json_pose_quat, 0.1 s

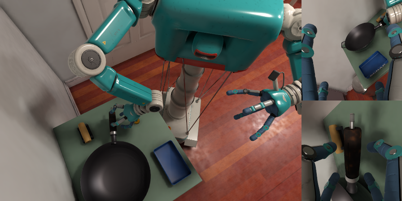R 396 -317 91, 27 -72 -64, 50 67 -54, 65, tips 0 -40 123, 39 0 123, 0 39 123, -39 0 123. L 394 109 370, 46 -82 -34, -84 -52 13, 126, tips 0 73 123, 73 0 123, 0 -73 123, -73 0 123. Camera 643 -123 881, -42 -7 -90, -20 98 1
{"right": {"position": [0.396, -0.317, 0.091], "rotation": [0.228, 0.192, 0.885, -0.357], "gripper": 0.065, "thumb": [0.000, -0.040, 0.123], "index": [0.039, 0.000, 0.123], "middle": [0.000, 0.039, 0.123], "ring": [-0.039, 0.000, 0.123]}, "left": {"position": [0.394, 0.109, 0.370], "rotation": [0.324, 0.732, -0.366, 0.475], "gripper": 0.126, "thumb": [0.000, 0.073, 0.123], "index": [0.073, 0.000, 0.123], "middle": [0.000, -0.073, 0.123], "ring": [-0.073, 0.000, 0.123]}}

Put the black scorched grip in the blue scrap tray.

{"right": {"position": [0.400, -0.331, 0.079], "rotation": [0.228, 0.193, 0.885, -0.357], "gripper": 0.066, "thumb": [0.000, -0.039, 0.124], "index": [0.040, 0.000, 0.123]}, "left": {"position": [0.394, 0.110, 0.370]}}
